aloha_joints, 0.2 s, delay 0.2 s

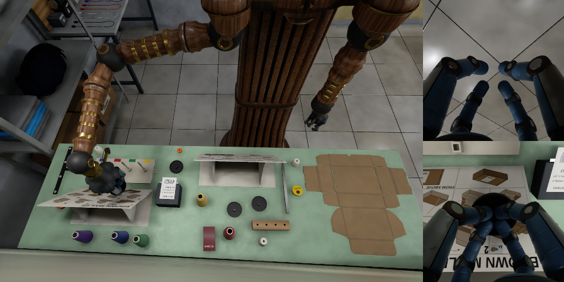R joints 90 81 -101 88 81 -79 -46, 526 -725 1002, 0 0 -100, 70 71 0, 12, tips 0 -16 177, 17 -1 177, 1 16 177, -15 0 177. L joints 91 -1 50 50 0 -50 -51, -178 441 426, 0 0 -100, 0 -100 0, 30, tips 0 24 178, 25 0 179, 0 -25 179, -25 0 179. Torso joints 474. Base. Camera 789 -226 1975, -46 -7 -89, -6 100 -5
[1.593, -0.011, 0.866, 0.879, 0.008, -0.872, -0.893, 0.15, 0.000, 0.024, 0.178, 0.025, 0.000, 0.179, 0.000, -0.025, 0.179, -0.025, 0.000, 0.179, 1.569, 1.413, -1.765, 1.536, 1.416, -1.374, -0.796, 0.06, 0.000, -0.016, 0.177, 0.017, -0.001, 0.177, 0.001, 0.016, 0.177, -0.015, 0.000, 0.177, 0.474, 0.000, 0.000, 0.000]

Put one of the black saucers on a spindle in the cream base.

[1.593, -0.013, 0.867, 0.882, 0.014, -0.875, -0.898, 0.15, 0.000, 0.025, 0.178, 0.025, 0.000, 0.179, 0.000, -0.025, 0.179, -0.025, 0.000, 0.179, 1.574, 1.412, -1.765, 1.535, 1.417, -1.372, -0.802, 0.00, 0.000, 0.005, 0.163, -0.016, -0.002, 0.153, 0.001, -0.012, 0.158, 0.014, -0.002, 0.157, 0.474, -0.016, -0.031, 0.000]
